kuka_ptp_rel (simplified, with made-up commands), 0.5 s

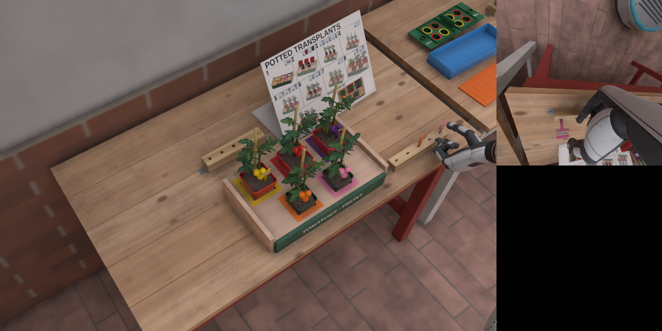R joints 48 73 53 45 58 97, 765 -497 863, 98 -7 -20, -15 46 -87, 23, tips 21 36 176, 22 97 178, 9 62 105, -14 57 94, -30 55 85. Torso joints 595. Base. Camera 56 461 2119, 54 -21 -82, -37 -93 0

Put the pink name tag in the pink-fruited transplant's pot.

PTP_REL {A1 -1.21, A2 8.07, A3 -14.98, A4 -5.62, A5 3.36, A6 7.23}
